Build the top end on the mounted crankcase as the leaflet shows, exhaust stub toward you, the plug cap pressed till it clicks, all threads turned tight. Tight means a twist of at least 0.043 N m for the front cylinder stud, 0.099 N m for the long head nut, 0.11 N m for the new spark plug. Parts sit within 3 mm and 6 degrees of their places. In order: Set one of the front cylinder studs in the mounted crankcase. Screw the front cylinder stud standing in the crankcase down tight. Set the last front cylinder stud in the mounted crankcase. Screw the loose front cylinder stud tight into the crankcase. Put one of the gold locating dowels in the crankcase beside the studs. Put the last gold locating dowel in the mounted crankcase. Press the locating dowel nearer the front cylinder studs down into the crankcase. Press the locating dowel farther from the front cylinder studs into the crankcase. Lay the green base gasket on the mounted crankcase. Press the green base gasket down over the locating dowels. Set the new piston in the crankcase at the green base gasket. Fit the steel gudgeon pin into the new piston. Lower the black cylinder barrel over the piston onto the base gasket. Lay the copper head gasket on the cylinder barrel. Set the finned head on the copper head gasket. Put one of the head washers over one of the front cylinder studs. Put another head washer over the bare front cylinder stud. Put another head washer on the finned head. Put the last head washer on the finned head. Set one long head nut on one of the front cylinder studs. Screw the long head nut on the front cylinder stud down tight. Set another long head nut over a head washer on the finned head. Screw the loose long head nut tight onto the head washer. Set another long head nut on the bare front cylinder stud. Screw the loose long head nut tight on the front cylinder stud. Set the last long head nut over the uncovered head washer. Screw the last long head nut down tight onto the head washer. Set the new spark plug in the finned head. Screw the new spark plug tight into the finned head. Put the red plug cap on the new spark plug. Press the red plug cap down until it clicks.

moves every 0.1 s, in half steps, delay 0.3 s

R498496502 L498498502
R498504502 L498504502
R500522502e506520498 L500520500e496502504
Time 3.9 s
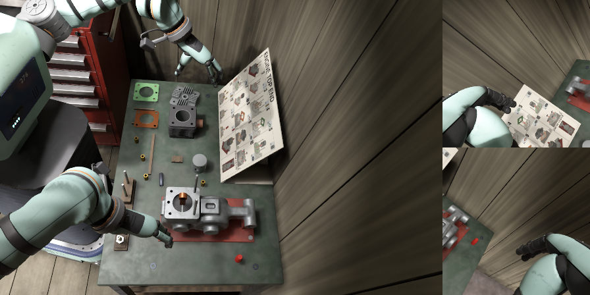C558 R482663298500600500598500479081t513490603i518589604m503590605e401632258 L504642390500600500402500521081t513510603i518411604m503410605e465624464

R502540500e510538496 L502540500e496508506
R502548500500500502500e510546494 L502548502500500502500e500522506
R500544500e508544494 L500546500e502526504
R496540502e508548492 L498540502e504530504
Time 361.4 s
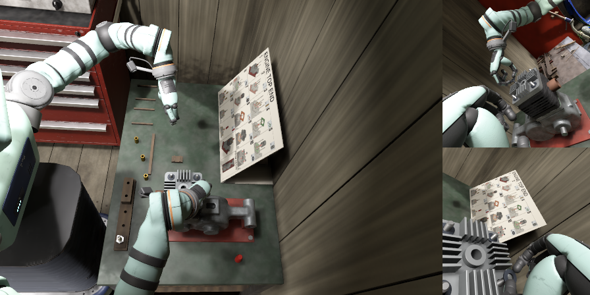C558 R510685328506599508568490572006t515525591i516550592m506537553e464666242 L488677382508598481461521590014t514480590i514442591m506464562e432675456

R496508498
R496506498
R498502499
hold
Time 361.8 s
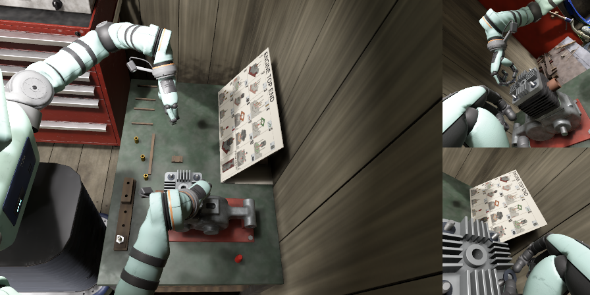C558 R510686328507599508568490572006t515525591i516550592m506537553e464667242 L488677382508598481461521590014t514480590i514442591m506464562e432675456

hold
R498498499
hold
Rt501505499i501493496m500501499
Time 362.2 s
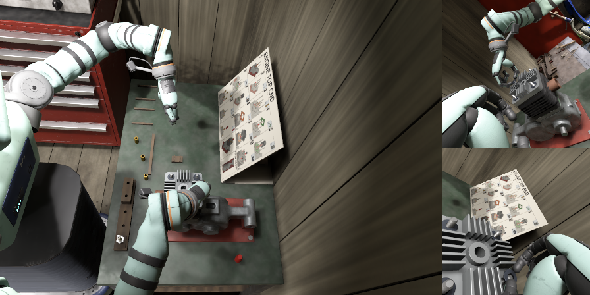C558 R510687328507599508568490572006t515525590i515551593m506537553e464667242 L488677382508598481461521590014t514480590i514442591m506464562e432675456

hold
hold
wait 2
R496498498
Rt501504498i501496497
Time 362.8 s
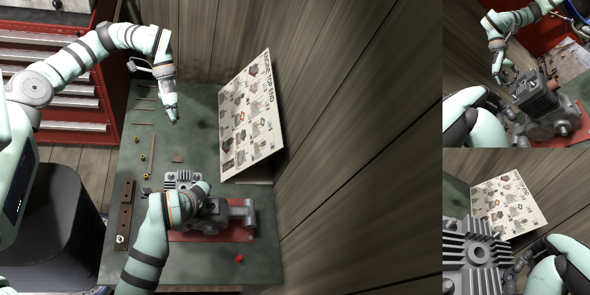C558 R510687328507599508568490572007t515525591i515550592m506538553e464667242 L488677382508598481461521590014t514480590i514442591m506464562e432675456

Rt500501499i500499499
Rt500499500i500501500
Rt500498500i500501500
Rt500497500i500502500
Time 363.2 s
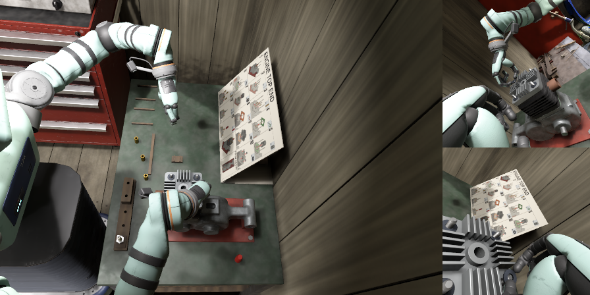C558 R510687328507599508568490572007t515525591i516550592m506538553e464667242 L488677382508598481461521590014t514480590i514442591m506464562e432675456

Rt500496500i500503500
Rt500493501i499507500m500499502
Rt499493501m500499505
Rt499493501
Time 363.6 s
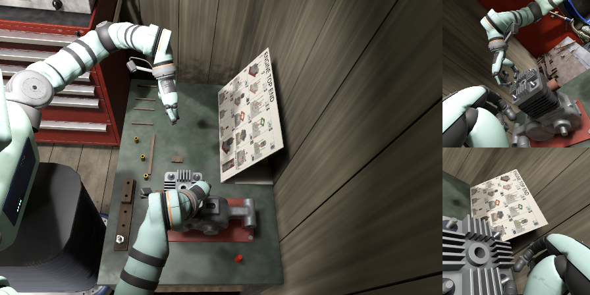C558 R510687328507599508568490572009t514524590i515552592m506538553e464667242 L488677382508598481461521590014t514480590i514442591m506464562e432675456

Rm500500505
R499496497m500500505
R499480497
R497466497m500499503
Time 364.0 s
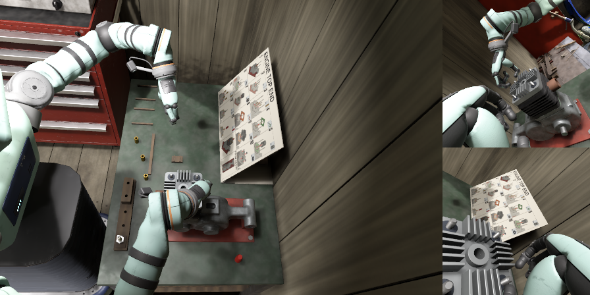C558 R510687328507599508568490572017t513519590i515558592m506537557e464667242 L488677382508598481461521590014t514480590i514442591m506464562e432675456

R496474498t501502500
Rt501504500
hold
Rt500503500
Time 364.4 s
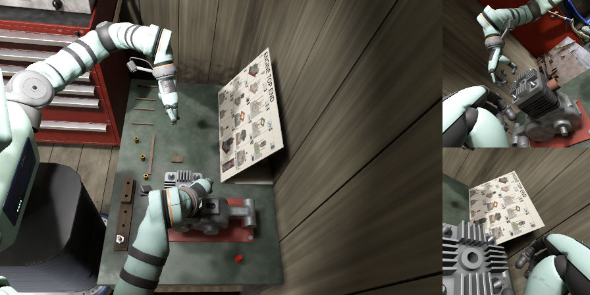C558 R510682328507599508568490572019t513516591i514558592m506536562e464664243 L488677382508598481461521590014t514480590i514442591m506464562e432675456

hold
hold
R481492468503490499500 L488528493502504501500
R465488435505482498500 L478562486504510502500
R455484409506474496500 L470588478508514501500
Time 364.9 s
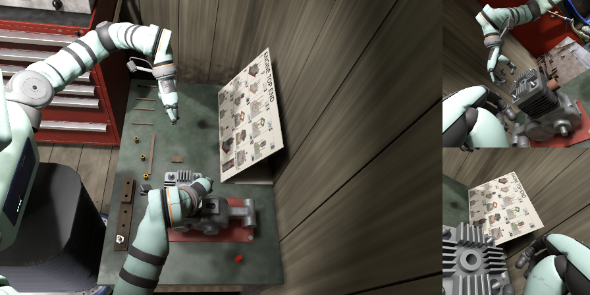C558 R510682328507599508568490572014t514520591i514558592m506536562e464664243 L488677382508598481461521590014t514480590i514442591m506464562e432675456

R446482392506468496500 L467604475508518501500
R442480388508466497500 L465612476508520501500
R442480392506468496500 L464614478508520501500
R451484411506474496500 L464614478507518503500e489574484
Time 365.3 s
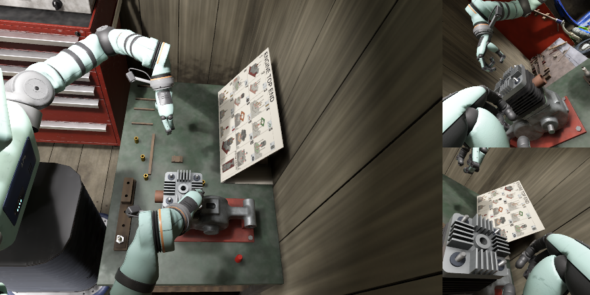C558 R503680313508599512556485581014t514520591i514558592m506536562e453667225 L483692379506599484468517593014t514480590i514442591m506464562e429685457

R465488435503480499500 L466612479507518503500
R481492463502488501500 L466614479508520501500
L467608481508518501500
L472588484508514501500
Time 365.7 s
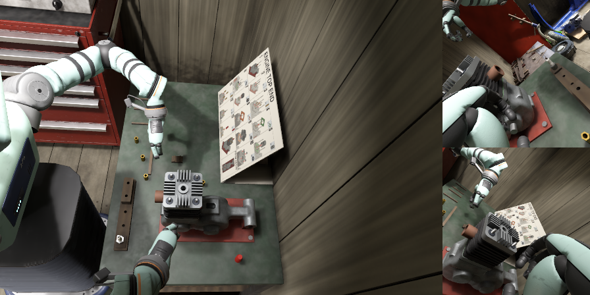C558 R492677293508598519537479590014t514520591i514558592m506536562e437668211 L475718374503599489482512598014t514480590i514442591m506464562e426700455

L479564489506510501500
L487532494503506499500
L493508497500502500500
hold
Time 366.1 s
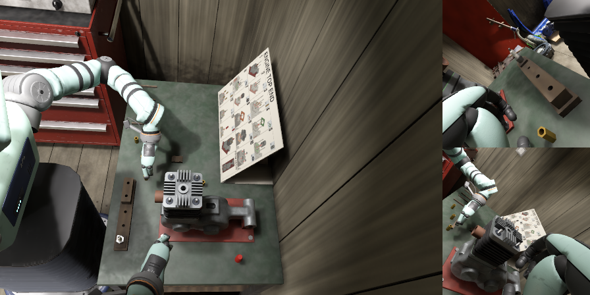C558 R490676290507598520534479592014t514520591i514558592m506536562e436668211 L469740370500600494494506600014t514480590i514442591m506464562e423711451

hold
hold
hold
L499496502
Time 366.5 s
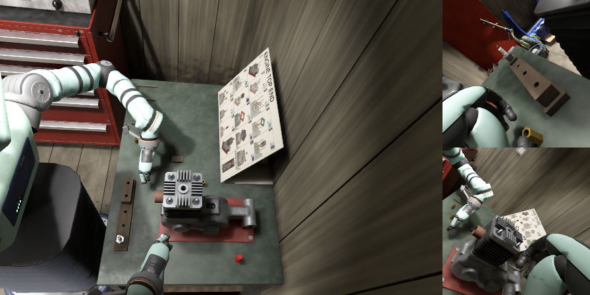C558 R490677290507598520534479592014t514520591i514558592m506536562e436668211 L468743370500600494496506600014t514480590i514442591m506464562e423712450

hold
L499496502
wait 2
L500510500500496500500
L500524500500494500500e489522491
L497524501e489522491
L497516501
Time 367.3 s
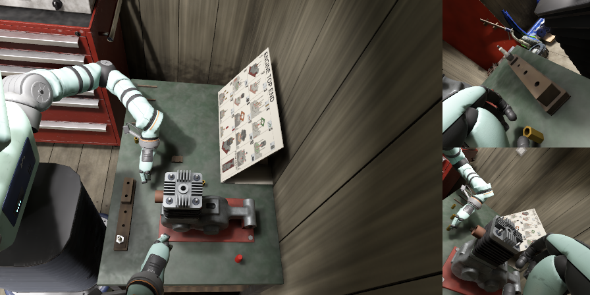C558 R490677290507598520534479592014t514520591i514558592m506536562e436668211 L468743370500600494496506600014t514480590i514442591m506464562e423712450

L498508499
hold
hold
Lt500498500i500503500
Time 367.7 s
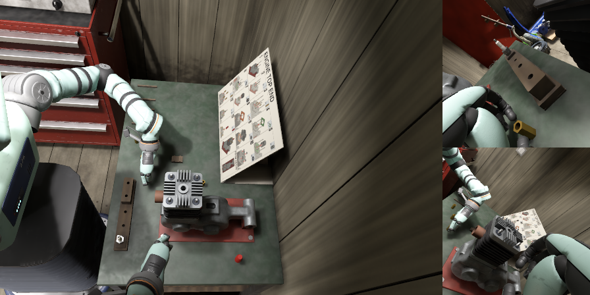C558 R490677290507598520534479592014t514520591i514558592m506536562e436668211 L468748370500600494493506600014t514480590i514442591m506464562e421715449

Lt500496500i500505500
Lt500496500
Lt500496500i500505500
Li500505500
Li500505500
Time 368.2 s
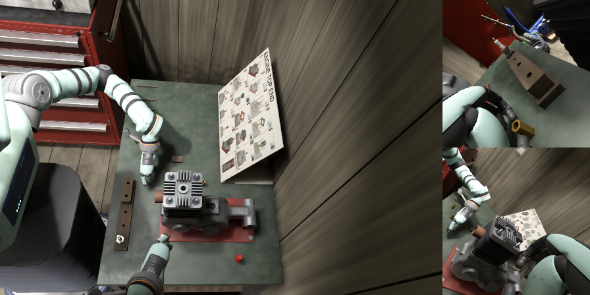C558 R490677290507598520534479592014t514520591i514558592m506536562e436668211 L468749370500600494493506600011t514478590i514445592m506464562e421715449

Lt500498500i500505500
Lt500497500i500505500
Lt500501500i500501500
L497498501t501499498i501502498m500500499
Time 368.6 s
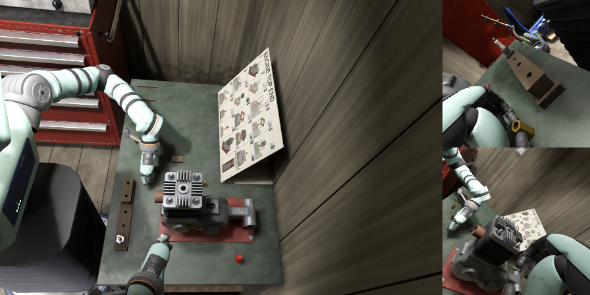C558 R490677290507598520534479592014t514520591i514558592m506536562e436668211 L468749370500600494493506600005t514474591i515450592m506464562e421715449

Lt501496498i501504497m500500497
Lt501494497i501505497
Lm500500497
Lt501494498i501506498m500500497
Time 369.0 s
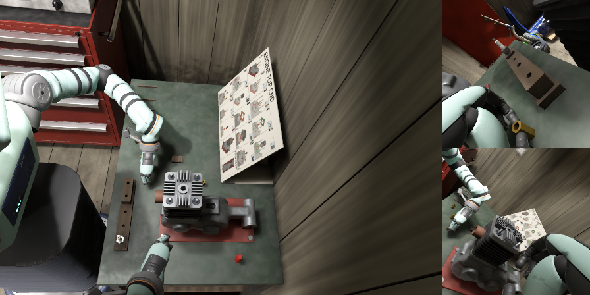C558 R490677290507598520534479592014t514520591i514558592m506536562e436668211 L468749370500600495493505600004t515475590i516452592m506464562e421715449

hold
Lm500500497
Lt500494498i501506497
L498492499500498500500
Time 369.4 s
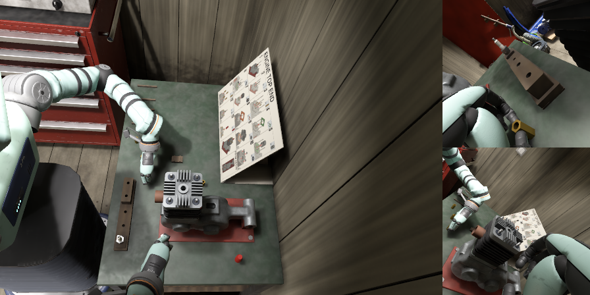C558 R490677290507598520534479592014t514520591i514558592m506536562e436668211 L468749370500600494493506600003t515474590i516452592m506463557e421715449

L502466496500492500500m500500498
L505436493500484500500
L510410487500474500500
L514394482500464500500m500499498e541450505
